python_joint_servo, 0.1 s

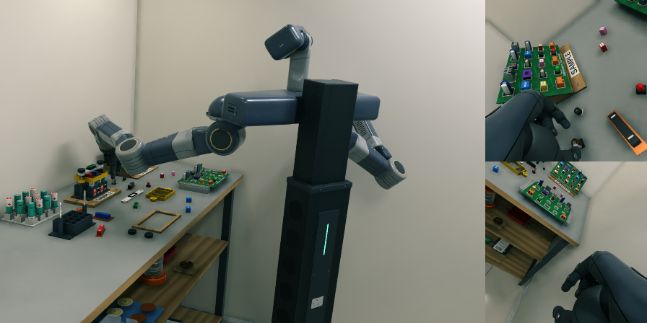R joints 107 62 -54 118 98 -101 -28, 296 -370 163, 0 0 -100, 82 57 0, 11, tips 14 28 124, 15 66 125, 7 43 74, -10 40 66, -21 39 60. L joints 42 72 -64 44 86 -69 -50, 653 327 41, 0 0 -100, -74 67 1, 16, tips 15 -25 125, 15 -69 126, 7 -43 74, -10 -40 66, -21 -39 60. Torso joints 517. Base. Camera -1182 1041 650, 79 -56 -26, -56 -82 9
right.servo_j([1.862, 1.074, -0.950, 2.057, 1.716, -1.762, -0.487])
right.gripper.move(0.011)
right.move_thumb(0.014, 0.028, 0.124)
right.move_index(0.015, 0.066, 0.125)
right.move_middle(0.007, 0.043, 0.074)
right.move_ring(-0.010, 0.040, 0.066)
right.move_little(-0.021, 0.039, 0.060)
left.servo_j([0.731, 1.263, -1.110, 0.761, 1.505, -1.206, -0.874])
left.gripper.move(0.016)
left.move_thumb(0.015, -0.025, 0.125)
left.move_index(0.015, -0.069, 0.126)
left.move_middle(0.007, -0.043, 0.074)
left.move_ring(-0.010, -0.040, 0.066)
left.move_little(-0.021, -0.039, 0.060)
torso.move(0.517)
base.move(0.000, 0.000, 0.000)

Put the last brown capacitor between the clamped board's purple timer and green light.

right.gripper.move(0.012)
right.move_thumb(0.015, 0.028, 0.124)
right.move_index(0.016, 0.065, 0.125)
right.move_middle(0.006, 0.043, 0.074)
left.servo_j([0.731, 1.258, -1.102, 0.750, 1.514, -1.208, -0.904])
left.gripper.move(0.008)
left.move_thumb(0.015, -0.033, 0.123)
left.move_index(0.016, -0.062, 0.124)
left.move_middle(0.006, -0.043, 0.073)
